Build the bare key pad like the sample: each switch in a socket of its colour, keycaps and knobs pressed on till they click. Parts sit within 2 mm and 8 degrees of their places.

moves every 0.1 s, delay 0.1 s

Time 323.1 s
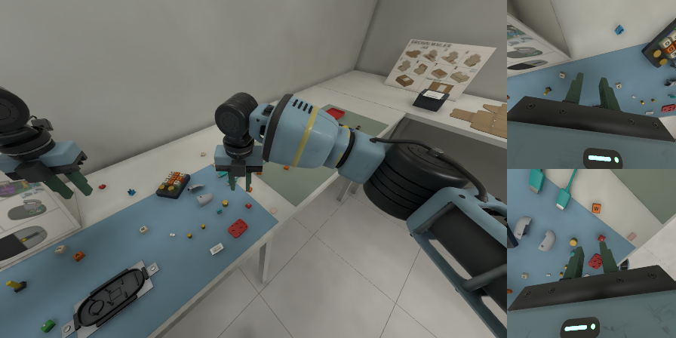C543 R493598333499600500600501501030e562552297 L398586317499600500597501526030e365549250 E500543

B501497493
hold
hold
hold
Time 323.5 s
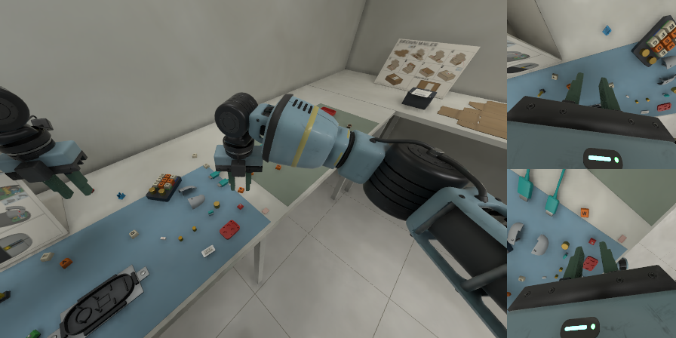C543 R493598333499600500600501501030e563552297 L398586317500600500597500526030e365549250 E500543

hold
L495503511
L487508523
L481512533
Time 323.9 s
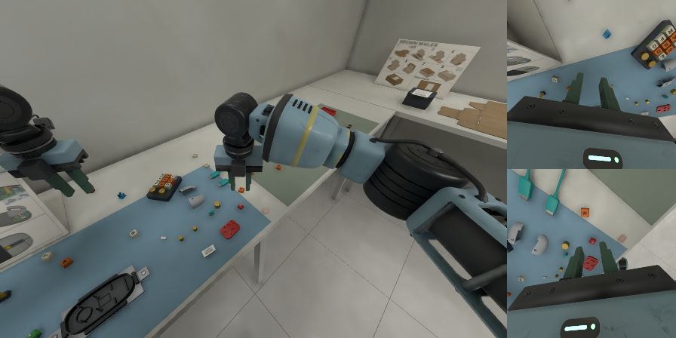C543 R493598333499600500600501501030e562552298 L396587321500600500597500526030e366550251 E500543

L479513540
L477514545
L475514547
L476514543501500501500
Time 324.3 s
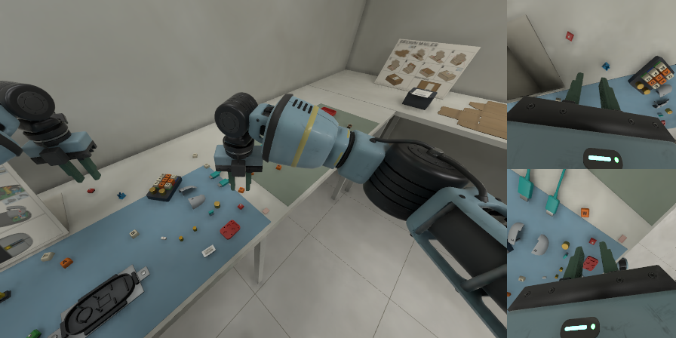C543 R494598333499600500600501501030e562552297 L387593338500600499597500526030e372552262 E500543

L479512539
L483509531
L488506522
L493503512
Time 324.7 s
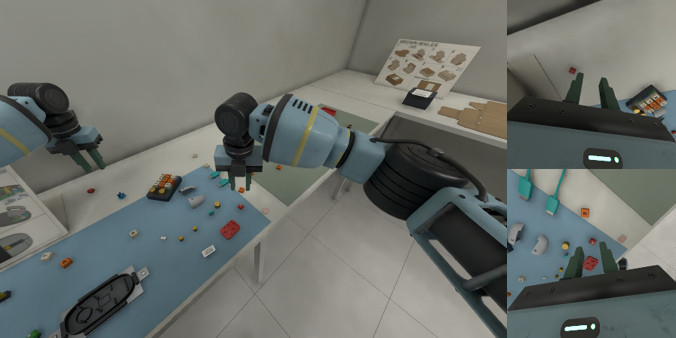C543 R494598333499600500600501501030e562552297 L378598353501600499597500526030e385551276 E500543

hold
hold
hold
hold
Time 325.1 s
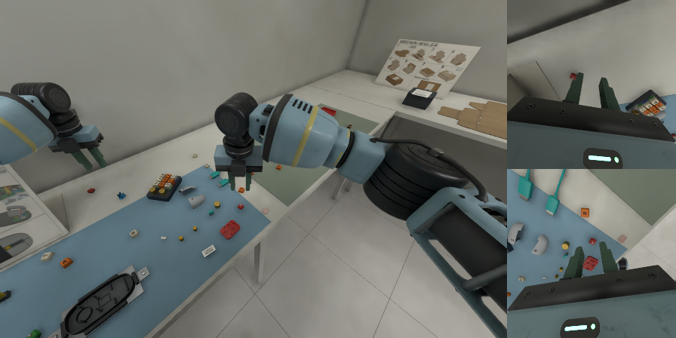C543 R494598333499600500600501501030e562552297 L377598355500600500597500526030e389550279 E500543

R500514497500509500500 L499502495500490503503
R501529494500518500500 L498504488501479506500e482504486
R501534494499520500500 L497506483503469508500e476505478
R501532496499519500500 L496508480504463510500e478506478
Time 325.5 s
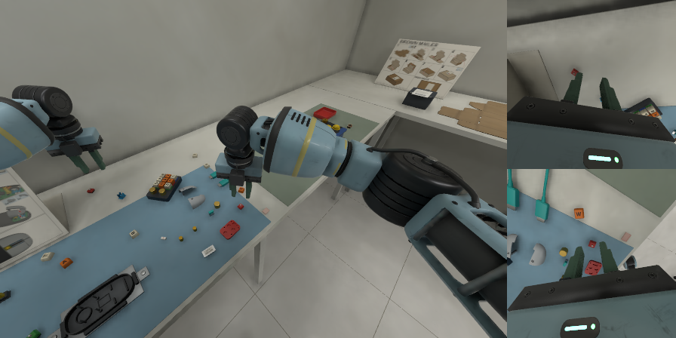C543 R494606331499600500599501483030e563556297 L377599352493600500589506546033e385551276 E500543

R500527498500512500500 L494514482505461510500e484508482
R500521499 L492518485507460510500
R500511500 L491518492509460510500
R500505500 L492515497510462510500
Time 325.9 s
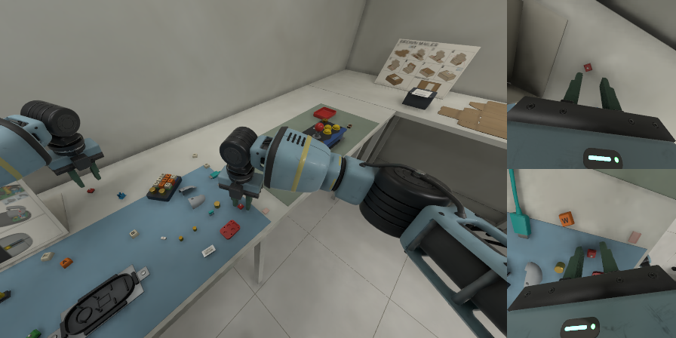C543 R494616331499600501595501469030e564562296 L374606345477597501546510588033e378555268 E500543

L494512500510468508500
L495509501508476506500
L495511501505487504500
L495514501
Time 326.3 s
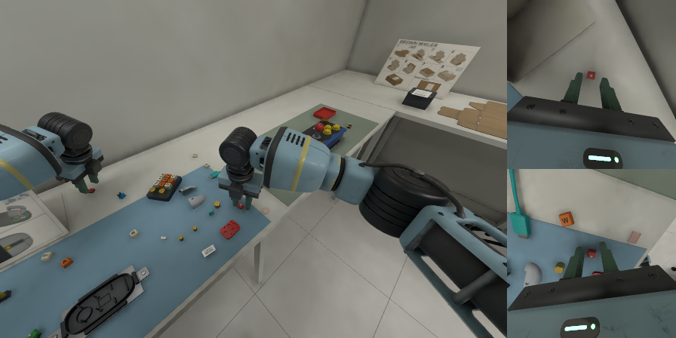C543 R494616331500600501595500469030e563562296 L371611345466594501504500600033e378559268 E500543

L495514500500499500500
L497512500
L499508501
hold
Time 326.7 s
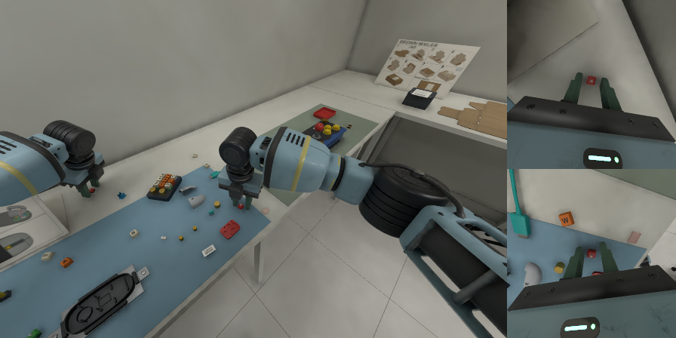C543 R494616331500600501595500469030e563562296 L369615345465594501502500600033e378561268 E500543

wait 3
L499503501
L499500501
L499499501
hold
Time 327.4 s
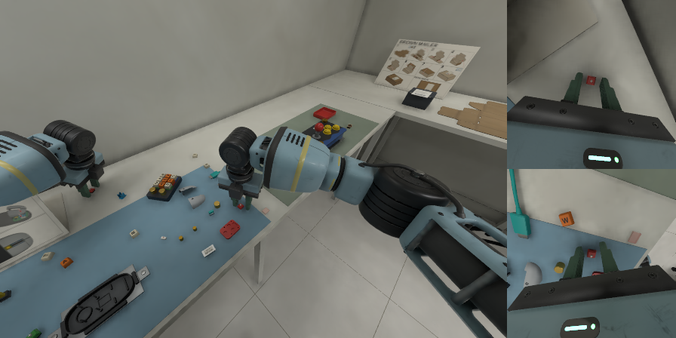C543 R494616331500600501595500469030e563562296 L369615345465594501502500600033e378561268 E500543

L500499500500500500497
hold
L500500501500500500497
L500500501500500500497
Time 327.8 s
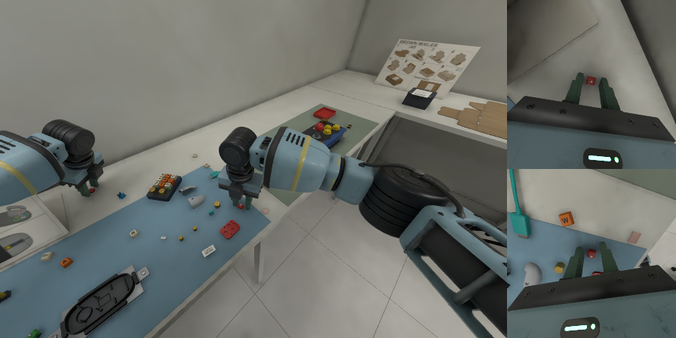C543 R494616331500600501595500469030e563562296 L369614344465594501502500600030e378561268 E500543

hold
L500501500500500500497
L500501500
L500501500500500500497
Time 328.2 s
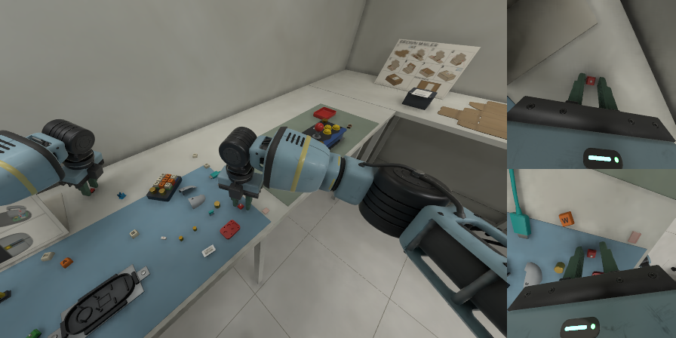C543 R494616331500600501595500469030e563562296 L369614345465594501502500600024e378561268 E500543

hold
L500500501500500500497
hold
L500500501500501500497
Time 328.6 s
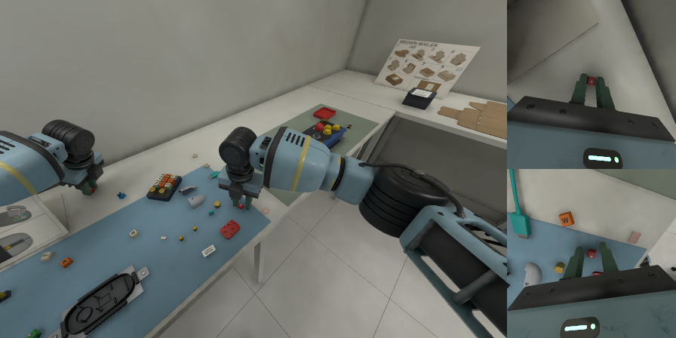C543 R494616331500600501595500469030e563562296 L369614344465594501502500600018e378561268 E500543

Le499495501
L500501500499500500497
hold
L501501501500500500497
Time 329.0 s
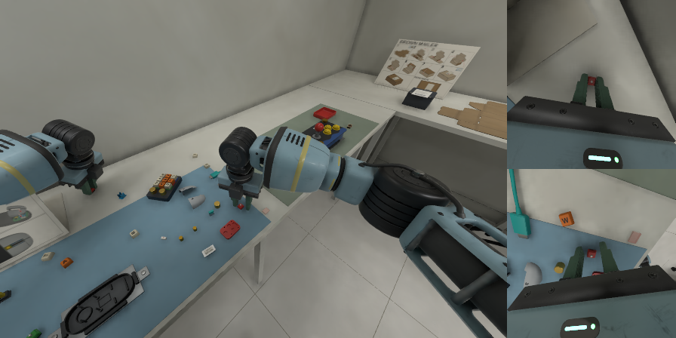C543 R494616331500600501595500469030e563562296 L369614344465594501502500600015e378559268 E500543

hold
L500501501500500500497
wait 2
R499496499499500501497
R499489499
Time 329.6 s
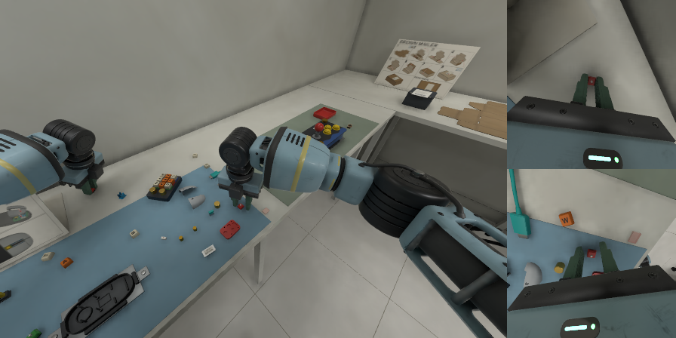C543 R494616331500600501595500469030e563562296 L369614345465594501502500600015e378559268 E500543

R499490500
R499496500
R500499500
hold
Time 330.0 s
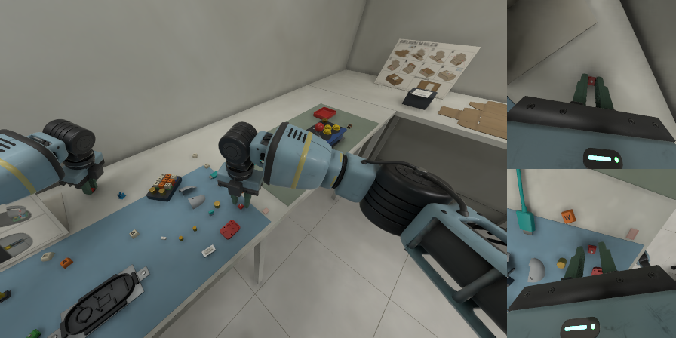C543 R494613330499600500595501469027e563561296 L369614345465594501502500600015e378559268 E500543

R500500500500500500493
hold
R500500500500500500493
R500500500500500500493
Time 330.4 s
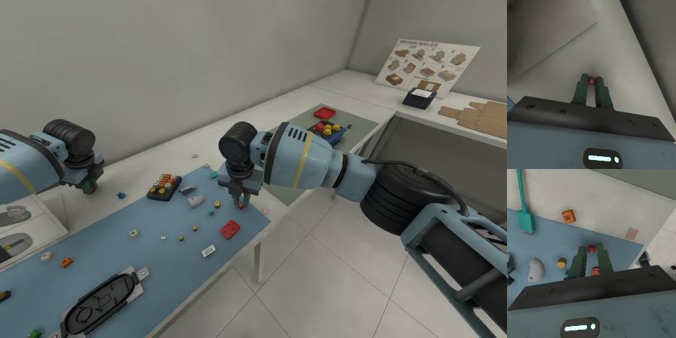C543 R494613330499600500595501469019e564561296 L369614345465594501502500600015e378559268 E500543

hold
R500500500500500500495
hold
R500500500500500500497
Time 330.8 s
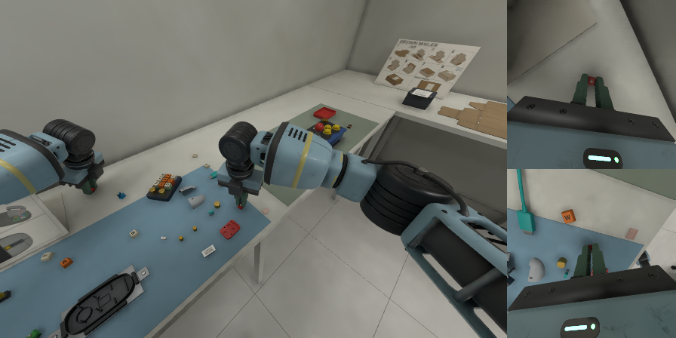C543 R494612330499600500595501469006e564561296 L369614345465594501502500600015e378559268 E500543

hold
hold
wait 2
L501497500
L504494501500500499500
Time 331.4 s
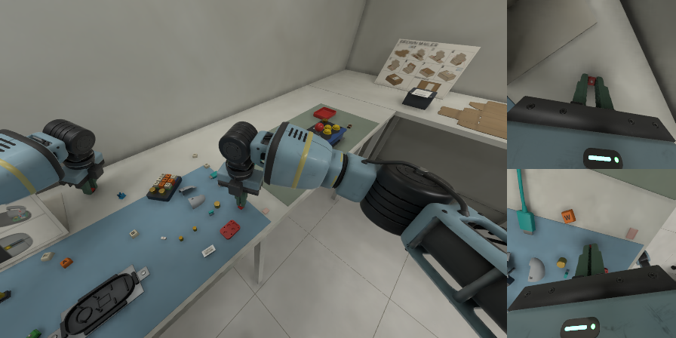C543 R494612330499600500595501469003e564561296 L369614344465594501502500600015e378559268 E500543

L512494498
L522498493
L526500491
L524501491
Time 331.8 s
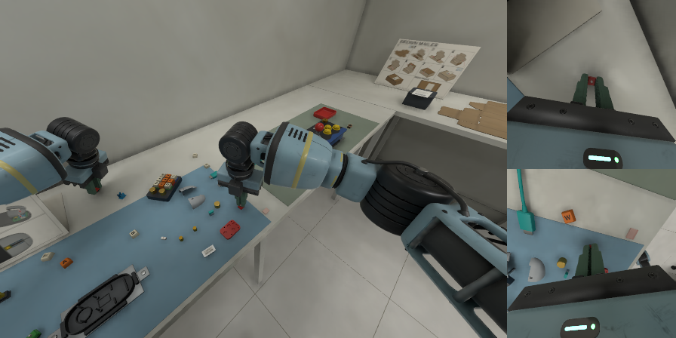C543 R494612330499600500595501469003e564561296 L376613343466594501503500600015e378559267 E500543

L514503495
L504506498
L500507500
L500506500
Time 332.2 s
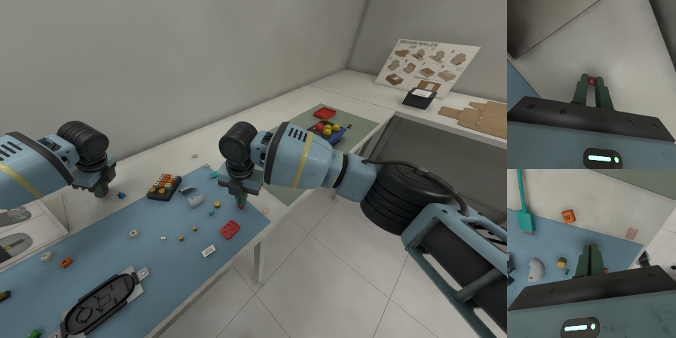C543 R494612330499600500595501469003e564561296 L381614341466594501502500600015e378561267 E500543

L500504500
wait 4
L500502500
L500500500
hold
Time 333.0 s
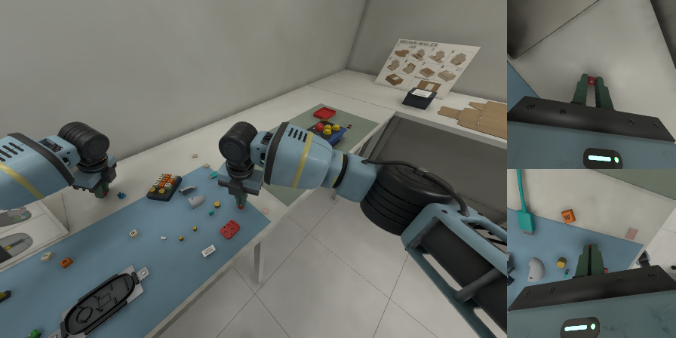C543 R494612330499600500595501469003e564561296 L381614341465594501502500600015e378561267 E500543

L500500500500500500517
hold
hold
hold
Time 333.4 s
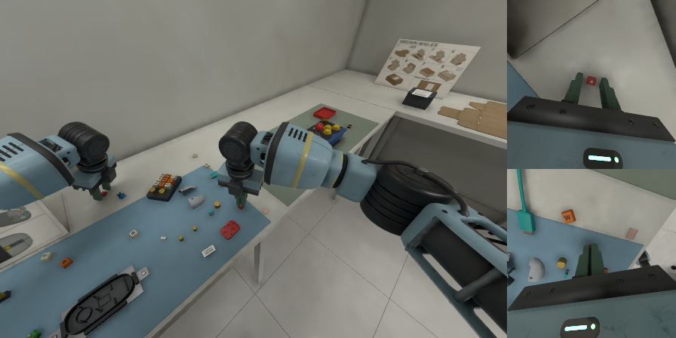C543 R494612330499600500595501469003e564561296 L381614341466594501502500600032e378561267 E500543

L500499500
L502494500
L504489500
L506485500
L507483500
